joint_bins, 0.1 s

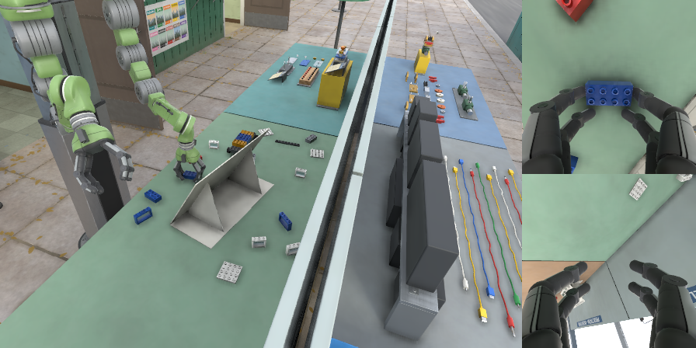R joints 32 -9 65 77 148 104 85, 563 -500 356, 63 -39 -67, 73 59 34, 60, tips 18 -38 146, 18 38 147, -18 38 147, -18 -38 147. L joints -30 9 29 55 37 -114 -103, 484 -37 19, 0 0 -100, 99 17 0, 62, tips 18 38 147, 18 -39 147, -18 -28 147, -18 27 147. Torso joints 802. Base. Camera 1110 -963 880, -25 75 -61, 94 35 5

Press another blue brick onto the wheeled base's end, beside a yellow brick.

128 128 128 128 128 128 128 121 128 128 128 128 128 128 128 128 128 128 128 128 128 128 128 128 128 128 128 86 128 117 124 128 143 122 128 142 121 128 114 121 128 128 128 128
